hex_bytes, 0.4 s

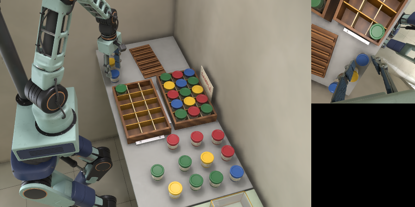R -192 1051 1132, 0 100 0, -48 0 -88, 61. Base. Camera 1130, 0 75 66, 100 0 0

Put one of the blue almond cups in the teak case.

7F37ED8F77F88027FF8F1800800800
